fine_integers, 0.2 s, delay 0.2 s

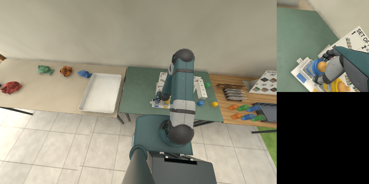R 417 0 130, -16 -7 -98, 98 7 -17, 59, tips 15 10 124, 24 84 125, 6 84 126. Base. Camera 4 179 1037, 46 4 -88, 9 -100 0
41676,-14,12960,-20796,-22440,2505,5905,1538,1004,12402,2416,8412,12550,642,8407,12566,0,0,0

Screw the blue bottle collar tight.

41532,366,12945,-13514,-31714,6215,5148,1539,1598,12502,2415,7910,12550,641,7890,12567,-11,-1,-5
